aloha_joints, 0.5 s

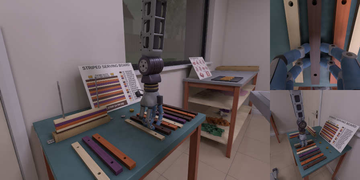R joints 21 51 123 1 7 84, 587 -157 855, -1 0 -100, -28 -96 0, 16, tips 18 -15 146, 18 16 145, -18 16 146, -18 -16 146. Torso joints 558. Base. Camera 385 331 1132, 48 -85 -23, -87 -49 -4
[0.374, 0.887, 2.150, 0.012, 0.114, 1.470, 0.12, 0.018, -0.015, 0.146, 0.018, 0.016, 0.145, -0.018, 0.016, 0.146, -0.018, -0.016, 0.146, 0.558, 0.000, 0.000, 0.000]

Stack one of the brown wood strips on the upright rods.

[0.299, 0.711, 2.100, -0.001, 0.337, 1.258, 0.01, 0.018, 0.007, 0.135, 0.018, -0.015, 0.129, -0.018, -0.016, 0.129, -0.018, 0.016, 0.129, 0.558, 0.000, 0.000, 0.000]
